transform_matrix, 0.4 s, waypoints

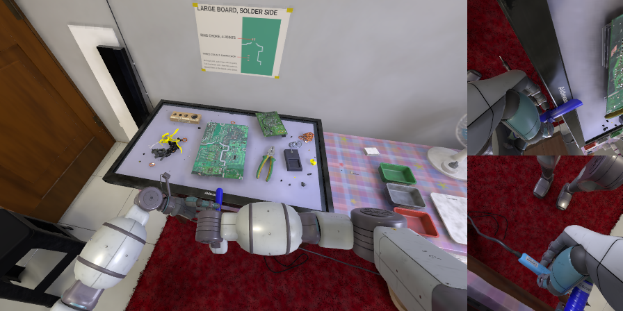R 470 39 521, 69 -9 -72, -71 9 -69, 13, tips 22 42 153, 30 75 154, 6 75 154. L 522 72 610, -3 -100 1, -1 1 100, 28, tips 21 -34 153, 29 -84 154, 6 -82 155. Base. Head 0 52. Camera 227 0 1324, 62 0 -78, 0 -100 0
right matrix: -0.127 -0.714 0.688 0.470 -0.992 0.094 -0.085 0.039 -0.004 -0.693 -0.720 0.521; gripper: 0.013; thumb: 0.022 0.042 0.153; index: 0.030 0.075 0.154; middle: 0.006 0.075 0.154
left matrix: 0.999 -0.014 -0.029 0.522 -0.029 0.006 -1.000 0.072 0.015 1.000 0.006 0.610; gripper: 0.028; thumb: 0.021 -0.034 0.153; index: 0.029 -0.084 0.154; middle: 0.006 -0.082 0.155
base: 0.000 0.000 0.000
head: -0.001 0.902

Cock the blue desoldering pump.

right matrix: -0.145 -0.751 0.645 0.479 -0.989 0.109 -0.095 0.037 0.001 -0.652 -0.758 0.519; gripper: 0.000; thumb: 0.025 0.071 0.141; index: 0.029 0.056 0.147; middle: 0.007 0.064 0.150
left matrix: 0.999 -0.014 -0.029 0.524 -0.029 0.006 -1.000 0.072 0.014 1.000 0.006 0.609; gripper: 0.022; thumb: 0.021 -0.040 0.153; index: 0.030 -0.085 0.154; middle: 0.006 -0.078 0.154
